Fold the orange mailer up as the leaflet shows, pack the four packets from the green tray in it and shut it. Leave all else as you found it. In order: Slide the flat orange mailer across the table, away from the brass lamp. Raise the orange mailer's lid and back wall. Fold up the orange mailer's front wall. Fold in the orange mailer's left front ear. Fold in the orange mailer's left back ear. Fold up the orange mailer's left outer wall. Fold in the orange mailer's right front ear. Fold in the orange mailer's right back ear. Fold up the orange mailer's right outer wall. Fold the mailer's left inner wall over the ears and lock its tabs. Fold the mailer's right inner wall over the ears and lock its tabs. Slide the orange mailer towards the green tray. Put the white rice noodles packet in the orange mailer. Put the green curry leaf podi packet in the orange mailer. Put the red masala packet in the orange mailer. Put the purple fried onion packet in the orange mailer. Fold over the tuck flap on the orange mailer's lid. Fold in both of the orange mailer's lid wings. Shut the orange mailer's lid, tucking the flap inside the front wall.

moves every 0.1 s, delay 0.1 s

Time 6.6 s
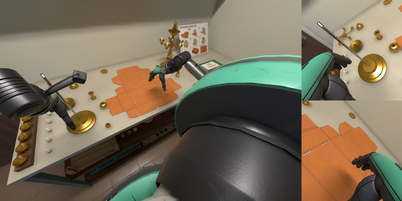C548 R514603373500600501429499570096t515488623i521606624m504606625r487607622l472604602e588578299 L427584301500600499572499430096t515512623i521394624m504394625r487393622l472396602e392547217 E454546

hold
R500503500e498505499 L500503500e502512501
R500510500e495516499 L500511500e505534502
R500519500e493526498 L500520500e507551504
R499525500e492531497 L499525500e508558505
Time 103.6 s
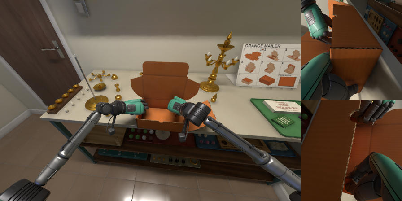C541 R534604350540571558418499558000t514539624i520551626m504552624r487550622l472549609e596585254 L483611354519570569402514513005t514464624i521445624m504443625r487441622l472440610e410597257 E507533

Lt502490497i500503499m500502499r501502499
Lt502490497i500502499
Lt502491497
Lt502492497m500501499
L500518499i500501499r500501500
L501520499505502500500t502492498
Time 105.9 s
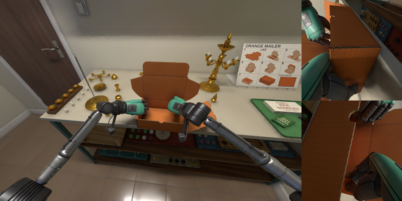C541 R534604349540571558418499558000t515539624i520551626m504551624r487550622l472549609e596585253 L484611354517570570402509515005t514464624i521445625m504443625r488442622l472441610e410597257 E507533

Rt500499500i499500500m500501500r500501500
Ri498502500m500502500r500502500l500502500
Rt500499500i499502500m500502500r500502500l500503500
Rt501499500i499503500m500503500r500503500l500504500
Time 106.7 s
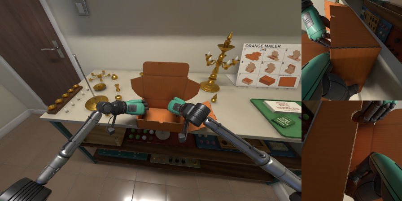C541 R534605349540571557418500558017t515529625i520561627m504561625r487561622l471560609e596585253 L484611354517570570402509515005t514464624i521445625m504443625r488442622l472441610e410597257 E507533

Rt500485499m500514501r500513500l500514500
Rt500494500m500510501r500508500l500510500
Rl500506500
Rl500506499
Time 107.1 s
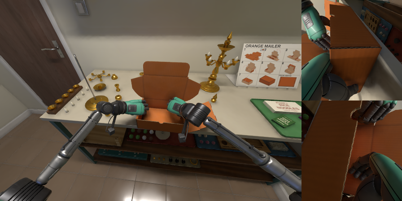C541 R534605349540571557418500558049t515513624i521577625m504577625r487577622l473578610e596585253 L484611354517570570402509515005t514463624i521445625m504443625r488442622l472441610e410597257 E507533

Rt500501501
hold
R499499499t501501500l499503500
R494489491
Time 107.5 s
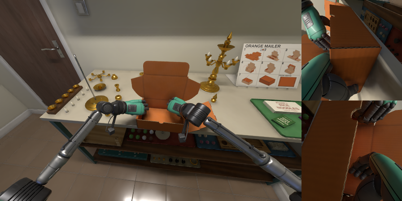C541 R534605349540571557418500557048t514514625i521577625m504577626r487578622l473581609e596585253 L484611354517570570402509515005t514463624i521445625m504443625r488442622l472441610e410597257 E507533

R490477483500500501500l500499500
R500467481499500504500
R515462483497500507500l500498500
R529461487496500511500t500501500
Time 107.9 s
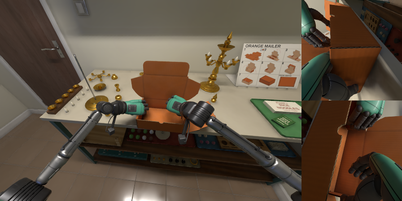C541 R533594342537573557418497557048t515514624i521577625m504577626r487578622l473581609e600582252 L484611354517570570402509515005t514463624i521445625m504443625r488442622l472441610e411597257 E507533

R538461490496500513500
R542463494496500513500
R540466501496501512500t500501500
R529479518497501508500
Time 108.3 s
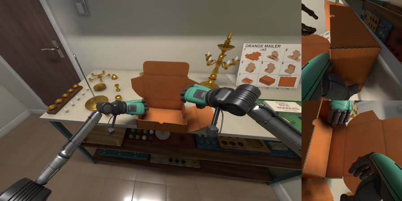C541 R548578338523582553419485557047t515515624i521577625m504577626r487578622l472581609e612571243 L484611354517570570402509515005t514463624i521445625m504443625r488442622l472441610e410597257 E507533

R518493534 L501506500
R511501541 L501506500
R508502537
R504501522 Lt502481492i499509496l501502499
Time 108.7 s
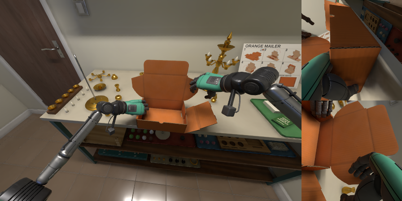C541 R555575351519584551420483558047t515516624i521577625m504577626r487578622l473581609e609571251 L484611354517570570402509515005t514464624i521445625m504443625r488442622l472441610e410597257 E507533

R503500505500499500500l499499501
R510498486498493502500r500501500
R519497471495487505500
R523497466493484507500 Ll501500500
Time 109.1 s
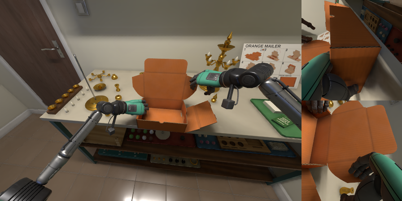C541 R559575350514585550417482553047t515516624i521577625m504578626r487578622l472580610e613568246 L484612354517570570401509515005t514464623i521445624m504444625r488442622l473441609e411597257 E507533

R523498468492483508500l500500499
R524499475492484509500
R525502481491485509500
R526504485490486510500l500501500
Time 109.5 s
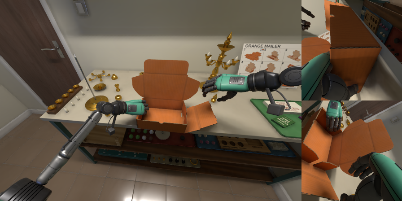C541 R568574338492590542409477534047t515516624i521577625m504578626r488578622l472580609e618565237 L484611354517569570402509515005t514464623i521445624m504443625r488442622l473440609e410597257 E507533

R526505489489486511500 Lt502481493l499501500
R526508490489487511500
R524511491490487511500
R520521493491488513500
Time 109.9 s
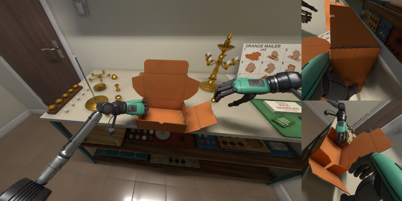C541 R578577332471592525408466519047t515516624i521577625m504577626r488578622l472581609e616567241 L484611354517570570402509515005t514464623i521445624m504443625r488442622l472440610e410597257 E507533

R515533495492490515500
R508546498493493516500
R503550500494495515500
R500534501496497509500
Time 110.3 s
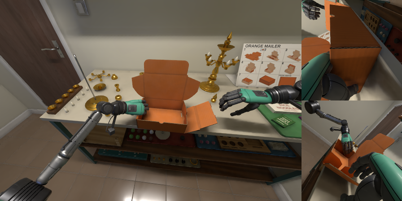C541 R583592330448585511416447512047t515516624i521577625m504577626r488578622l472581609e609574247 L484611354517570570402509515005t514464623i521445624m504443625r488442622l472440610e410597257 E507533

hold
hold
hold
hold
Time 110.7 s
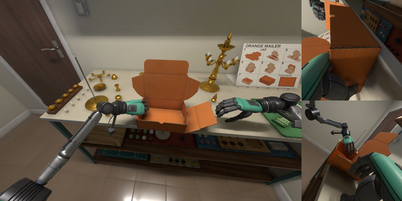C541 R582598330443582508419443511047t515516624i521577625m504578626r488578622l472581609e608575248 L484611354517570570402509515005t514464623i521445624m504443625r488442622l472440610e410597257 E507533

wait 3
R499500501
hold
hold
R500500500
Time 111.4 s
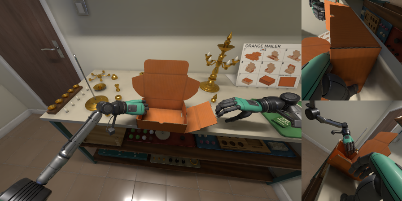C541 R582598330443582508419443511047t515516624i521577625m504578626r488578622l472581609e608575248 L484611354517570570402509515005t514464623i521445624m504443625r488442622l472440610e410597257 E507533

R495504500
R487511501500501500500
R478511502500501501500
R470503504e497506497
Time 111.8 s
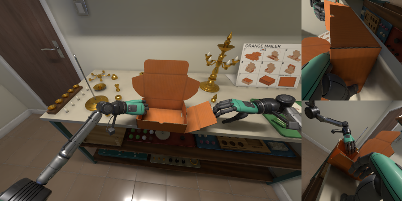C541 R577601330443582508419442512047t515516624i521577625m504577625r488578622l472581609e606577247 L484611354517570570402509515005t514464623i521445624m504443625r488442622l472440610e410597257 E507533

R467494505500500501500
R470487504
R472484504500500501500
R473484504
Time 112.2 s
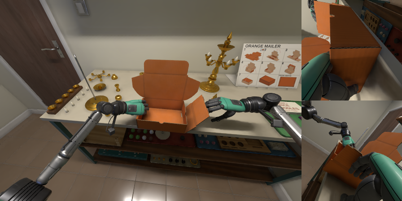C541 R562595332442581508420442512047t515516624i521577625m504577625r488578622l472581609e605579247 L484611354517570570402509515005t514464623i521445624m504443625r488442622l472440610e410597257 E507533

R474486505501500501500
R474488505501500502500
R473491504502501502500
R473494504504504501500
